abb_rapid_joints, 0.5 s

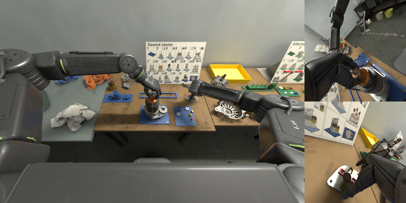R joints 66 46 -94 88 34 -75 106, 567 -301 33, 0 0 -100, 67 -74 0, 54, tips 12 -6 105, 13 85 105, 6 36 62, -8 34 55, -18 33 50. L joints 94 34 -102 107 113 -47 -38, 432 -2 211, 1 -1 -100, 17 98 -1, 19, tips 12 -23 104, 19 -55 105, 5 -55 105, -8 -36 47, -18 -35 43. Torso joints 744. Base. Head 0 56. Camera 126 -1 622, 56 0 -83, 0 -100 0
T_ROB_R: MoveAbsJ [65.6,46.0,-93.8,88.1,34.1,-75.1,106.1], vmax, fine, tool0;
T_ROB_R: g_MoveTo 53.9;
T_ROB_R: Set_thumb [12.3,-6.2,104.5];
T_ROB_R: Set_index [12.6,84.6,105.0];
T_ROB_R: Set_middle [5.7,36.0,61.7];
T_ROB_R: Set_ring [-8.1,33.7,55.2];
T_ROB_R: Set_little [-17.8,32.9,50.2];
T_ROB_L: MoveAbsJ [94.4,34.1,-102.0,106.7,112.9,-47.4,-38.5], vmax, fine, tool0;
T_ROB_L: g_MoveTo 19.2;
T_ROB_L: Set_thumb [11.9,-23.3,103.9];
T_ROB_L: Set_index [19.2,-55.0,104.9];
T_ROB_L: Set_middle [4.6,-55.2,104.8];
T_ROB_L: Set_ring [-8.5,-36.0,47.0];
T_ROB_L: Set_little [-18.1,-34.9,43.2];
Set_torso [744.4];
Set_base [0.0,0.0,0.0];
Set_head [0.0,56.1];

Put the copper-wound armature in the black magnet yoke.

T_ROB_R: MoveAbsJ [65.6,46.0,-93.8,88.1,34.0,-75.1,106.2], vmax, fine, tool0;
T_ROB_R: Set_thumb [12.3,-6.3,104.8];
T_ROB_R: Set_index [12.6,84.8,105.0];
T_ROB_R: Set_middle [5.7,36.0,61.8];
T_ROB_R: Set_ring [-8.1,33.6,55.2];
T_ROB_R: Set_little [-17.3,33.0,49.6];
T_ROB_L: MoveAbsJ [94.1,34.1,-102.1,106.7,112.5,-47.2,-38.4], vmax, fine, tool0;
T_ROB_L: g_MoveTo 3.8;
T_ROB_L: Set_thumb [14.7,-54.5,89.9];
T_ROB_L: Set_index [16.9,-36.8,97.9];
T_ROB_L: Set_middle [4.9,-40.4,97.3];
T_ROB_L: Set_ring [-8.6,-35.5,47.2];
T_ROB_L: Set_little [-17.8,-34.9,43.2];
Set_base [0.1,0.0,0.0];
Set_head [0.1,55.9];
